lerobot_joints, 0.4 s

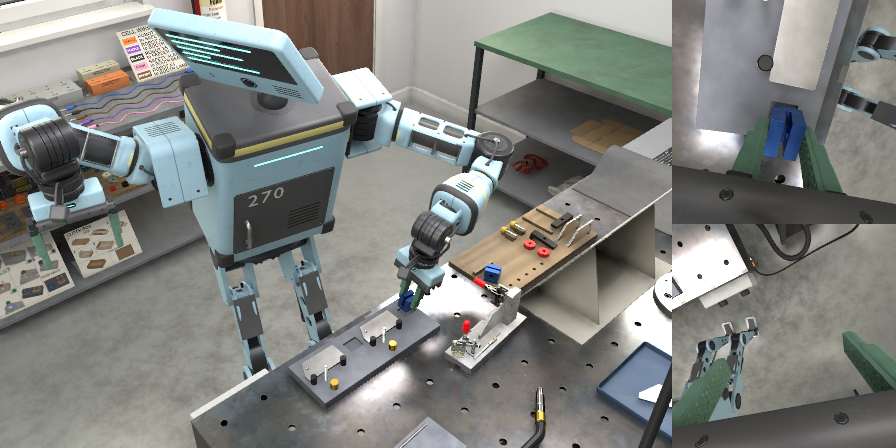R joints 26 122 13 98 126 -103 14, 337 -482 426, 0 0 -100, 0 -100 0, 110. L joints 93 47 -89 114 87 -80 -12, 398 173 61, -12 -15 -98, -97 -19 15, 30. Torso joints 470. Base. Camera 1329 -505 1125, -71 37 -59, 48 88 -2
{"right_j1.pos": 25.7, "right_j2.pos": 122.4, "right_j3.pos": 12.5, "right_j4.pos": 98.2, "right_j5.pos": 125.9, "right_j6.pos": -103.4, "right_j7.pos": 14.0, "right_grip.pos": 100, "left_j1.pos": 93.4, "left_j2.pos": 47.2, "left_j3.pos": -88.8, "left_j4.pos": 114.5, "left_j5.pos": 86.6, "left_j6.pos": -80.3, "left_j7.pos": -12.2, "left_grip.pos": 27, "t1.pos": 469.8, "forward.pos": 0.0, "left.pos": 0.0, "turn_left.pos": 0.0}

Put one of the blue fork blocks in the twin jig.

{"right_j1.pos": 25.7, "right_j2.pos": 122.4, "right_j3.pos": 12.5, "right_j4.pos": 98.2, "right_j5.pos": 125.9, "right_j6.pos": -103.4, "right_j7.pos": 14.0, "right_grip.pos": 100, "left_j1.pos": 92.4, "left_j2.pos": 46.9, "left_j3.pos": -89.3, "left_j4.pos": 114.0, "left_j5.pos": 85.5, "left_j6.pos": -79.5, "left_j7.pos": -12.3, "left_grip.pos": 1, "t1.pos": 469.7, "forward.pos": 0.0, "left.pos": -0.1, "turn_left.pos": 0.0}
